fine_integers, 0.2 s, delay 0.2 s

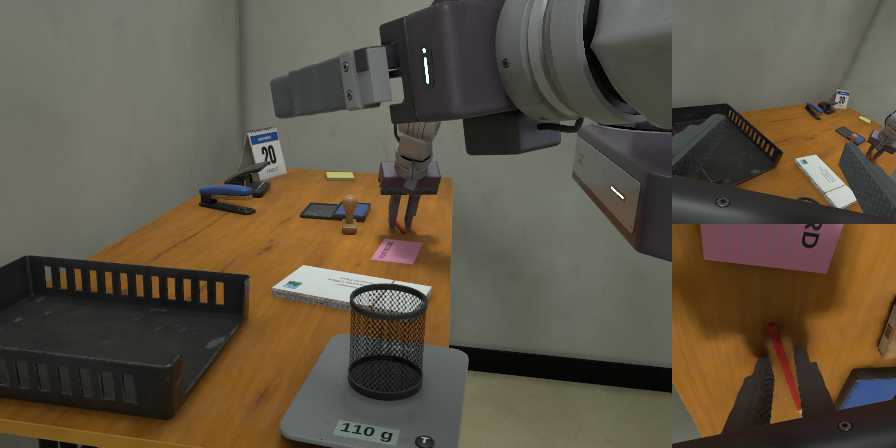R 429 -443 19, 14 -49 -86, 96 28 0, 22. L 392 381 345, 64 -75 -18, -75 -66 9, 110. Camera 340 787 372, 17 -94 -28, -98 -19 2
42908,-44321,1929,16059,21433,-4476,2212,39239,38139,34526,18874,-7718,15157,11000

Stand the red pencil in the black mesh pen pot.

42906,-44356,1729,16039,21441,-4462,12,39257,38114,34527,18869,-7719,15159,11000
